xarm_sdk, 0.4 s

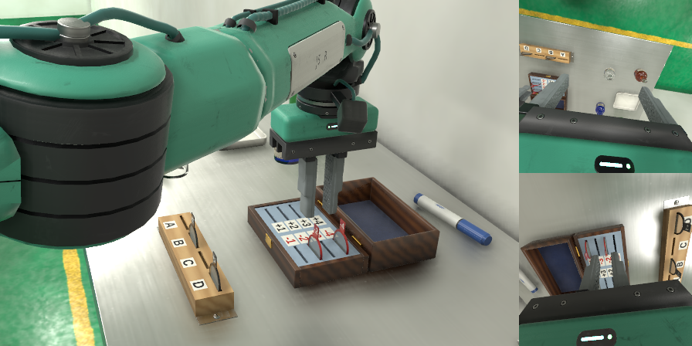R 751 23 92, 0 0 -100, -100 1 0, 18. L 551 309 325, 0 0 -100, 0 100 0, 110. Camera 458 -534 433, 33 84 -44, 93 -35 2
right.set_servo_cartesian([751.3, 23.5, 91.9, -179.8, 0.0, -90.5])
right.set_gripper_position(141)
left.set_servo_cartesian([551.0, 309.2, 324.6, -179.9, -0.1, 180.0])
left.set_gripper_position(850)

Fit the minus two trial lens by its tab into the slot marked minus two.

right.set_servo_cartesian([750.9, 23.2, 148.9, -179.7, 0.0, -90.5])
right.set_gripper_position(388)
left.set_servo_cartesian([550.7, 309.2, 324.6, -180.0, -0.1, 180.0])
